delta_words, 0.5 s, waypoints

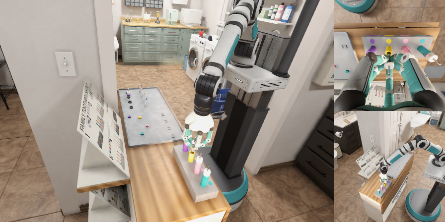R 154 491 562, 0 100 1, -61 1 -79, 17, tips 0 -16 146, 15 -5 146, 9 13 147, -10 14 146, -16 -5 146. Base. Camera 632, 5 53 85, 100 -9 0

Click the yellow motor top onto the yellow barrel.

R left 1 down 1 away 1 tipaway 0 close 2t500525482i468509475m480470472r519470473l531513475 B500500500
